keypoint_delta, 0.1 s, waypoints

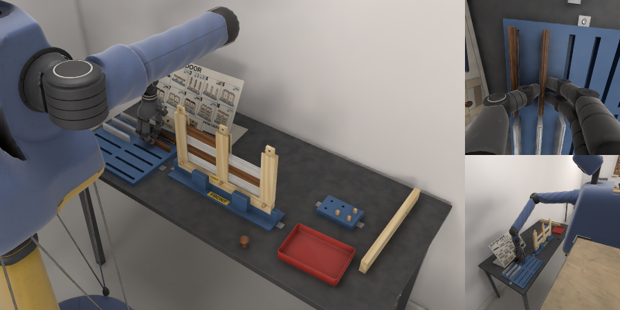R -322 1300 1674, -5 100 -7, -60 -8 -80, 5, tips 0 -14 176, 15 13 178, -15 13 178. Base. Camera 1331, 0 64 77, 100 0 0

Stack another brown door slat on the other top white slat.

R501473500496500497501501505t500514494i500489496m500489496 B500500500
